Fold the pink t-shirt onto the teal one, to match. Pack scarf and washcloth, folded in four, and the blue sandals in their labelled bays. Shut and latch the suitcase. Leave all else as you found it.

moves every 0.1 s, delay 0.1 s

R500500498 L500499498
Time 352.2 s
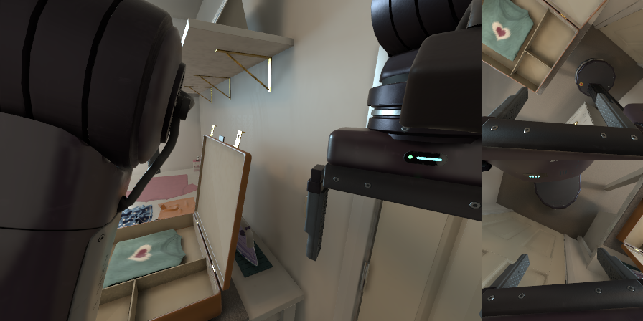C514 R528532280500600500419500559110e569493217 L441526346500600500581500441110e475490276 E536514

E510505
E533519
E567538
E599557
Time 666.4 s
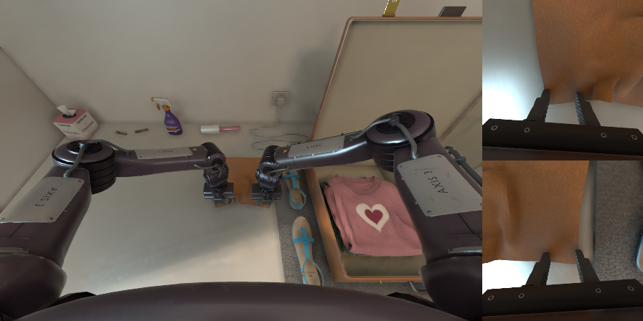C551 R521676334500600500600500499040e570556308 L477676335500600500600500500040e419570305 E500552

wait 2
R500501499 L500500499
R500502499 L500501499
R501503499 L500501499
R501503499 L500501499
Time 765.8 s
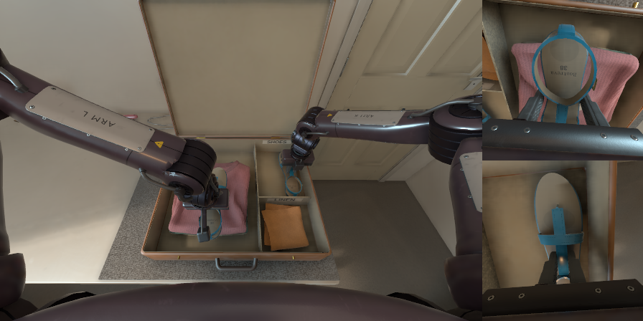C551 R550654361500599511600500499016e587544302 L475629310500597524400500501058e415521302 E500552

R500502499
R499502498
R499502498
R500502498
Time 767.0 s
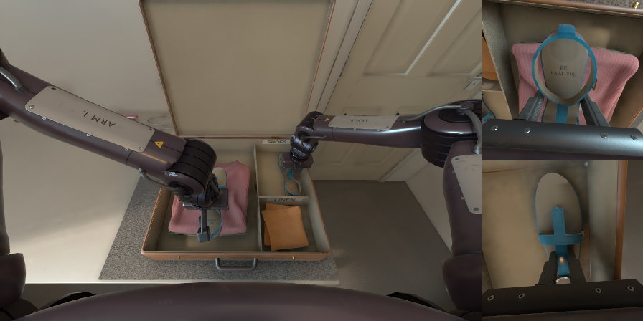C551 R550658361500599511600500499016e586547303 L475629310500597524400500501058e415521302 E500552

hold
R500499499
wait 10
R499499498
hold
R499499499500500500524
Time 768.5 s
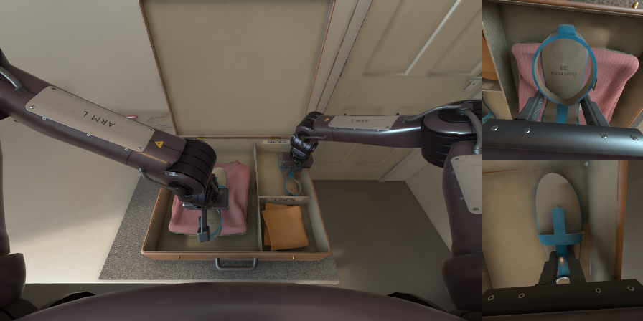C551 R550658361500599511600500499016e586547303 L475629310500597524400500501058e415521302 E500552

R500499499
hold
hold
hold
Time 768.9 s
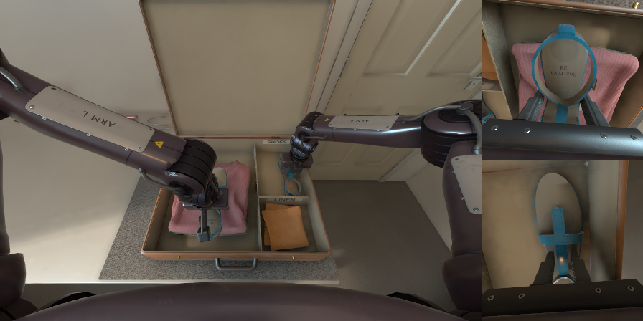C551 R550658361500599511600500499040e586547303 L475629310500597524400500501058e415521302 E500552

hold
R499499498500500500504
hold
R500499499
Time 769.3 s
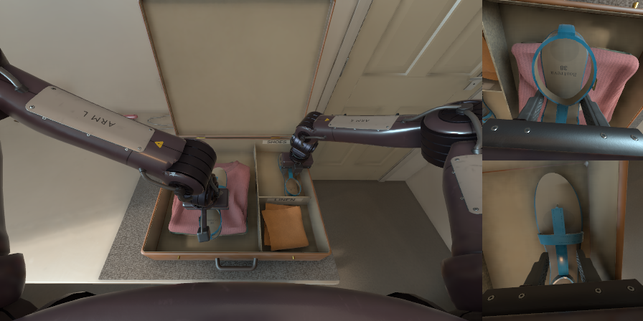C551 R550658360500599511600500499044e586547303 L475629310500597524400500501058e415521302 E500552

hold
hold
R500498499
R499492499 L500499499
R499484499 L501499501
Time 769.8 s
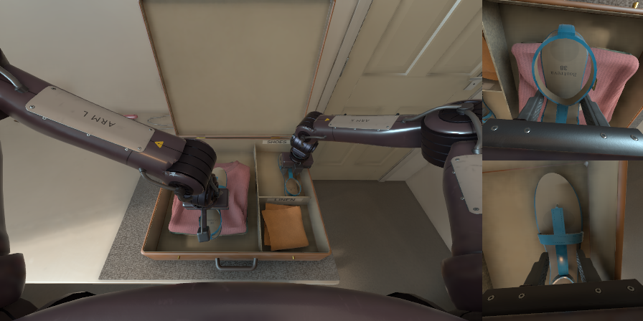C551 R550657361500599511600500499044e586546303 L475629310500597524400500501058e415521302 E500552

R500476499 L503498503
R500472499 L506498504
R500470499 L508499506
R500470499500500499503 L509499507
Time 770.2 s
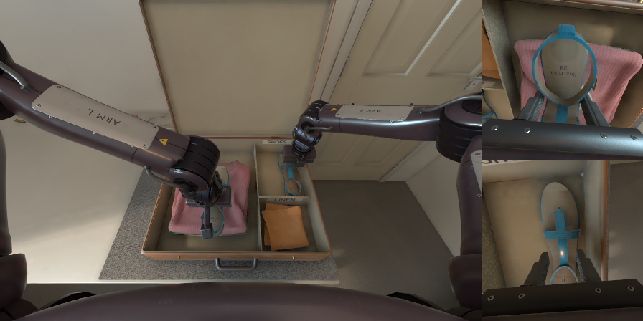C551 R550646361500599511600500499044e589540301 L478629313500597524400500501058e417521303 E500552

R501470499 L511498510
R503470497501501500504 L513498512
R505469495502501500500 L517499515
R506469495503500500505 L520498518
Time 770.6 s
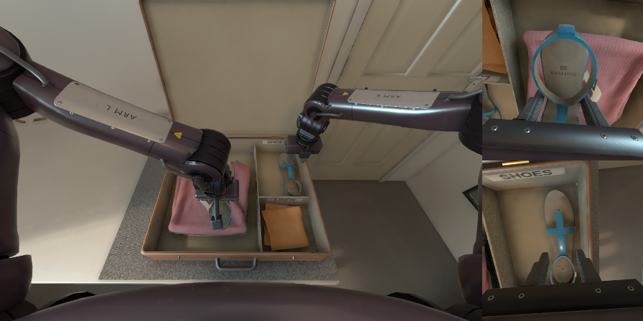C551 R551633360500599513600500498048e593534297 L484629318500597524400500501058e422522305 E500552

R508471494503499500500e510484489 L522498519
R509472492502500500500 L523499520501500499500
R509475492502500500500 L522499520
R509478493502500500504 L521498519
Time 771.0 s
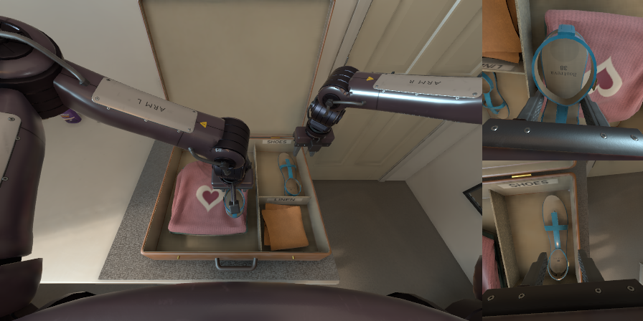C551 R555621357500599517600500499049e599527291 L494628328500597524400500501058e430523307 E500552

R510480493502500500500 L521499518e522502503
R511481492502500499500 L521499518
R513483491502500499500 L521498518
R515484491503500500504 L521499518
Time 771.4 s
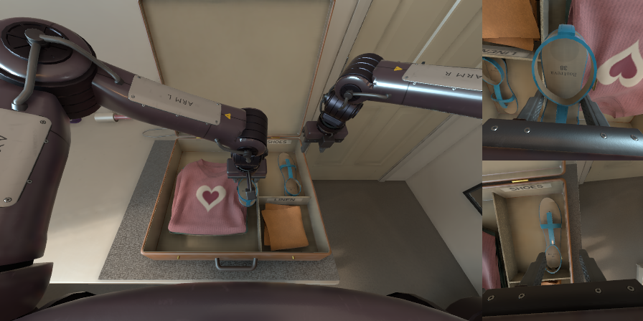C551 R560613354501598520600499499053e605525285 L504628336500597524400500501058e440524308 E500552

R516485490 L522500518
R517486490502500500500 L522500517
R517487490502500500500 L521500517
R518488489502500500503 L521500518
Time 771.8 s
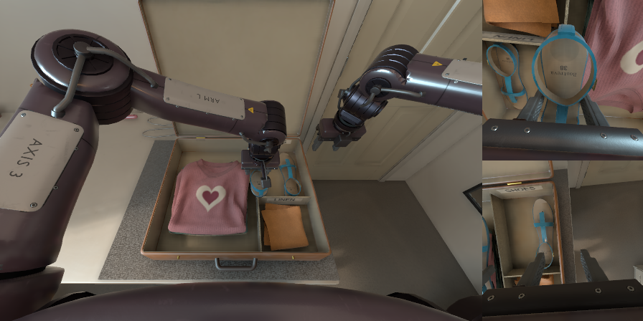C551 R568607351500597524600500499057e611525276 L514629344500597524400500501058e450528308 E500552

R519490488503500499500 L521501517
R519491488503500499500 L520502516
R519492488503500500500 L518504515
R518494489503500500500 L516506513
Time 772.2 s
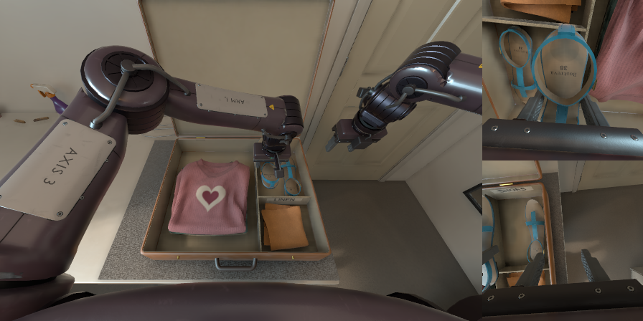C551 R576603346500596528600500499060e618528266 L523631352500597524400500501058e460532307 E500552

R516496491502500500500 L513505511
R512496493501500500500 L509504507
R505497495e502500495 L503502504
Re500497499
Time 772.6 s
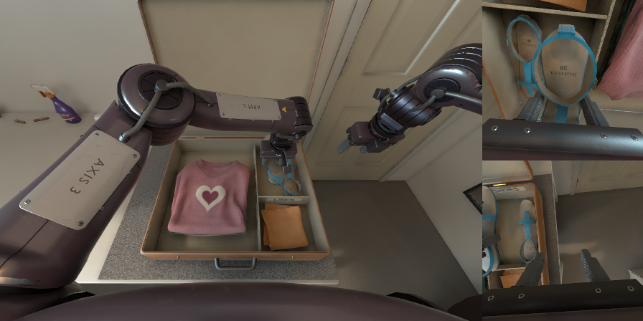C551 R582602343500595530600500499060e621530260 L527633356500597524400500501058e466536306 E500552

R498499499
hold
L499498498500500500500
hold
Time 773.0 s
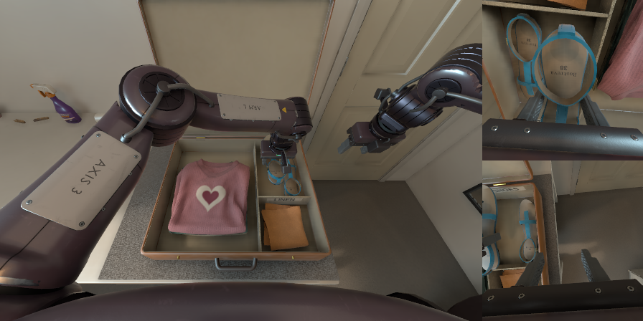C551 R582602343500595530600500499060e621530260 L527633356500597524400500501058e466536306 E500552

L499501498
L499507499
L499512499
L499516498e503519501
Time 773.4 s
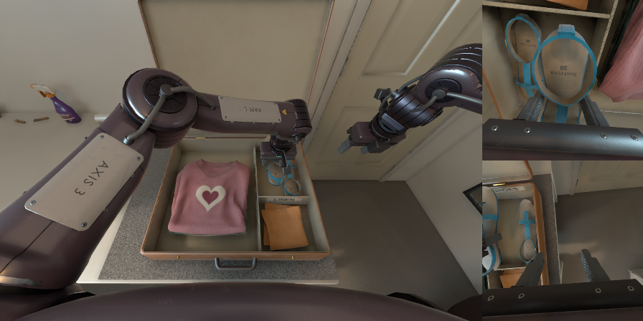C551 R582602343500595530600500499060e621530260 L527636356500597524400500501058e467538306 E500552

R499499499501500500500 L498518498e502522501
L498519498500500500500
L499518498
L499518499e506522499
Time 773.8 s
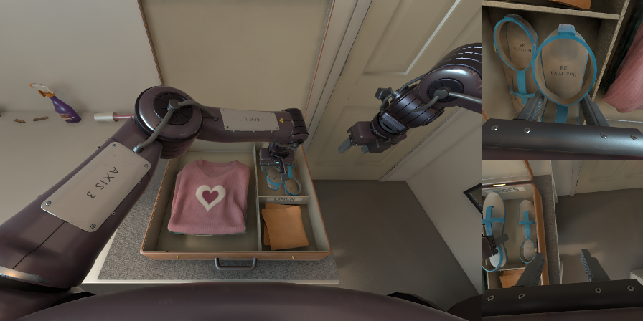C551 R582601343500595531600500499060e621530260 L527644356500597524400500501058e468545306 E500552

R499499498 L499519498
L498519498500500500500
L499517499e507520496
L498515499e506520497
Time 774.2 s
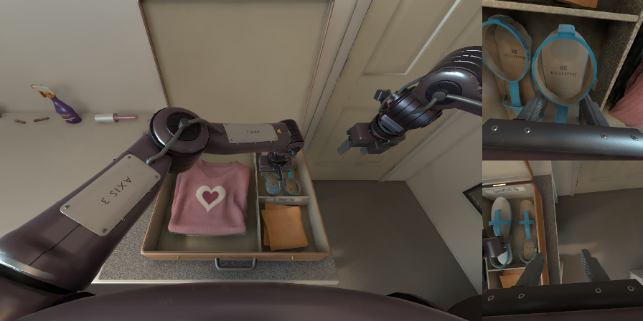C551 R582602343500595531600500499060e621530260 L528654356500597524400500501058e469554305 E500552

L498514498e505516496
L499510498e505513496
L499506498
hold
